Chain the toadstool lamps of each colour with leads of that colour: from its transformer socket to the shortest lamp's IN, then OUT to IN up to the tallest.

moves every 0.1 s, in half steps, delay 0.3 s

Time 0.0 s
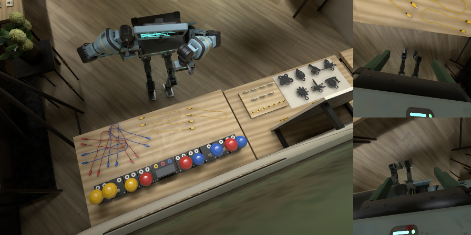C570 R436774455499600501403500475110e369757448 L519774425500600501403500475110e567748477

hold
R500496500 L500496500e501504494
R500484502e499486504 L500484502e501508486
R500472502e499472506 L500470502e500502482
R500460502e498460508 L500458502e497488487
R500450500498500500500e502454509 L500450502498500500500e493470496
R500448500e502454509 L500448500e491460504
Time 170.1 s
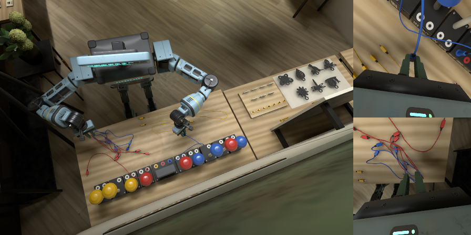C570 R378806328510598485415500448016e305779363 L527827338527593473429500430013e563772409

L554520437468532480500
L543526434469530482500
L529526441476522488500
L520524451485514494500e494512490
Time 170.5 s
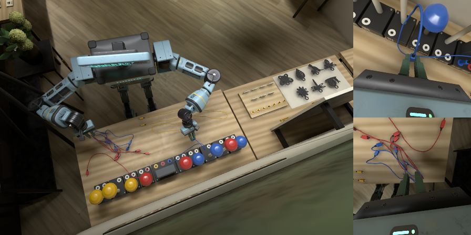C570 R378806328510598485415500448016e305779363 L542830329532577445414500450013e568774421

L513516464492506498500e494504484
L508510477
L503506488
L501500494
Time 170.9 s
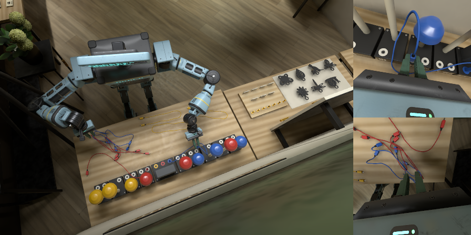C570 R378806328510598485415500448016e305779363 L549835317528565430407501463013e568778422

hold
L500500500
hold
hold
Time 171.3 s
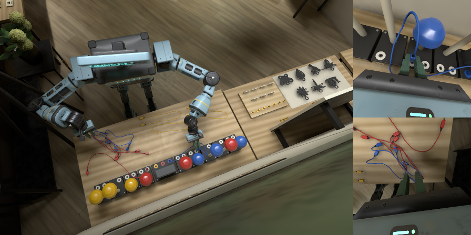C570 R378806328510598485415500448016e305779363 L549836315528565429407501463013e567779420

hold
L495506497
L491510494498500500500
L493516494
L499518498
L500516500
L500512500
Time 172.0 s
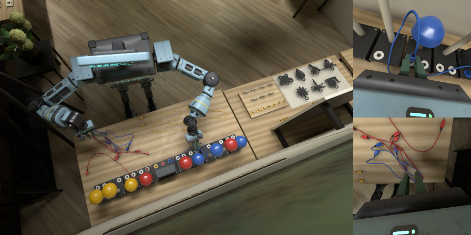C570 R378806328510598485415500448016e305779363 L548837314528564429407500463013e567779419

L500514500501500502500
L500520502
L500518502
L500516502
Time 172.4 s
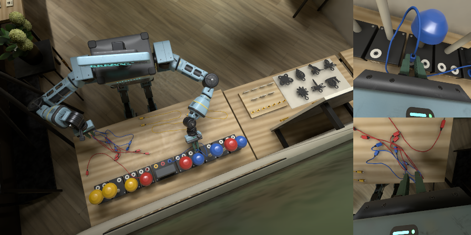C570 R378806328510598485415500448016e305779363 L548841314529564429407500463013e566781419

hold
hold
L500526502506500501500
L500536502
L499540504
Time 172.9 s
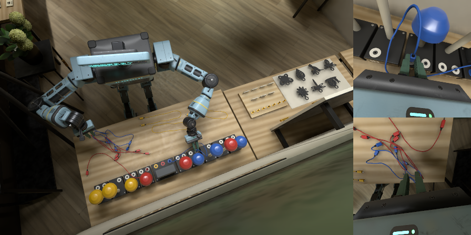C570 R378806328510598485415500448016e305779363 L548841314528563428407500463013e566782419

L499538504507502504500
L499540506
hold
hold
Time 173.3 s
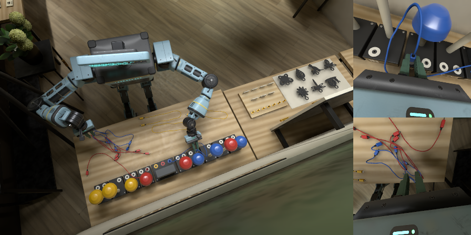C570 R378806328510598485415500448016e305779363 L548843314529563428407500463013e566783418

R500500492501498502520 L499530504508500502500
R497500485503492503500 L500520502
R495500478505478503500 L500508502506500501500
R488500472509466506500 L500500502502500500513e500490498
R485500470510458511500e514492483 L500498500
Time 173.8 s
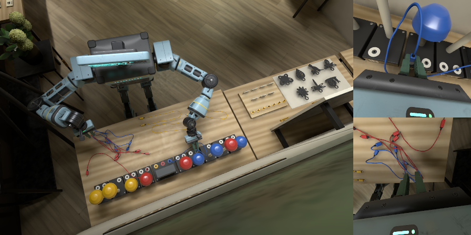C570 R378806328509598485415500448018e306779363 L548843314529563428407500463013e566783419

R483502469512452511500e515482481 L500494500
R483506469511450513500e517484481 L496492509
R483508467509452514500e517480481 L493482519
R485514470507450514500e517474481 L489470538502502500500
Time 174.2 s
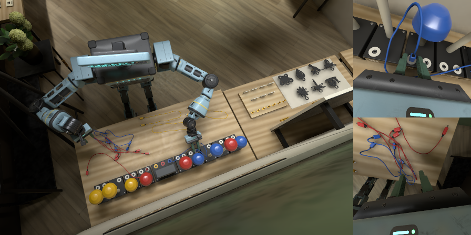C570 R376806322507599493429500429036e308778361 L548842314528564428407500463026e566782418

R484516472504450515500e514480485 L489458555508506502490
R484516472503450515500e519480482 L491444564517516506500
R486520472503452515500e516486485 L494446568527524509500
R486522474502452517500e513496489 L497448571535530508500
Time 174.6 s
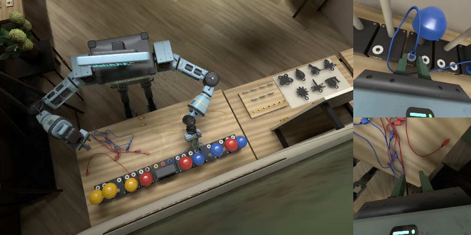C570 R372808315498600502461501408036e311774357 L546839319528565429407500463026e568780422

R488524474500450516500 L500446570537534507500
R487528476498450516500 L504446571540536505500
R487528476496450517500 L505446573540536504500
R489528477494450517500 L505448571541536500500
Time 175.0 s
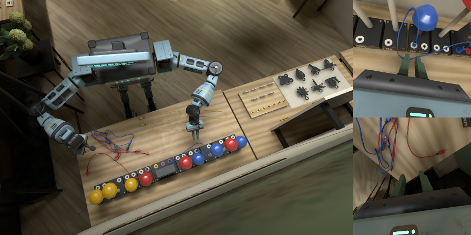C570 R369812309485599501497501400036e315771353 L545826333514578439402501479016e572770435

R491528477494450515500 L506450567540534497500
R491530479492450515500 L506456559534530496500
R491530479490452514500 L507464547528524496500
R490530481489452512500 L505476532517514498500
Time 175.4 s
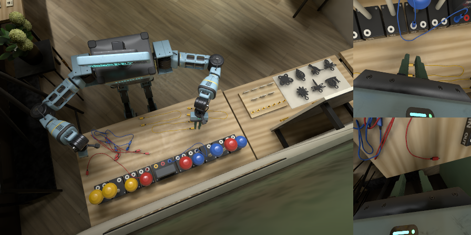C570 R366818303474596491535500406036e316773352 L546815349498593463400501506016e573765443

R491528479489450512500e479500518 L502486517507506498500
R493530480487450511500e476504521 L502494509
R493530480487452509500e474510524 L501498502502500500500
R492532482486452509500e473512528
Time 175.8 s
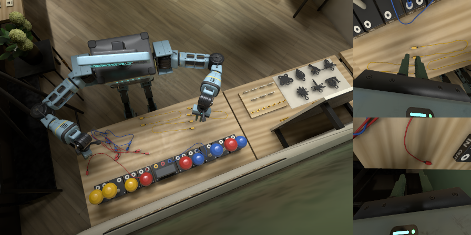C570 R364825299471592474567500426036e314775355 L547807360495598482403500524016e573762443

R494528480484450506500
R494530480485450504500
R496532481485452504500
R498530481485454503500
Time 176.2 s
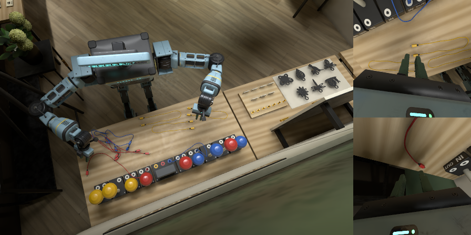C570 R362832294478587455590500456036e308776360 L547806361496598483403500525016e573763443

R500530482485460501500
R500526484490472500500
R499520487494484499500
R500514492498492500500
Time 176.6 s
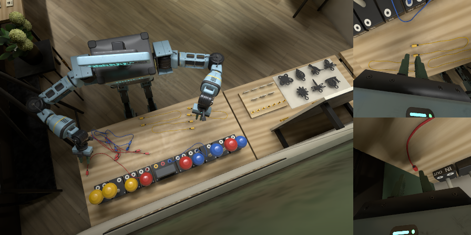C570 R362839290495580440600500492036e302778367 L547806361496598483403500525016e573762443

R501508494
R501504496
hold
hold
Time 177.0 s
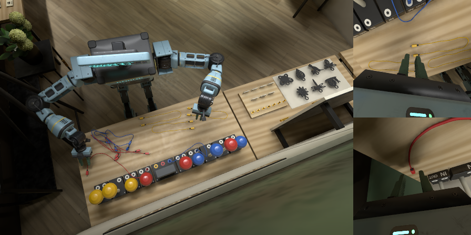C570 R362843287504577436600500507036e301779369 L547806361496598483403500525016e573762443

hold
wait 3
R501504478500496500492
R502508457498492500500
R500512457498492500500
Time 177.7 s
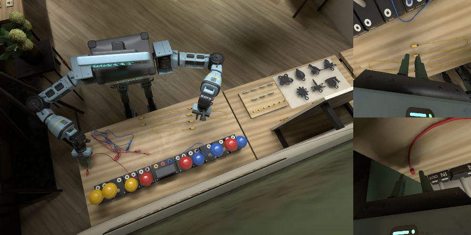C570 R362844287504577436600500507036e301779369 L547806361496598483403500525016e573762443

R500518465500494500500
R501522471
R503526478
R501524486
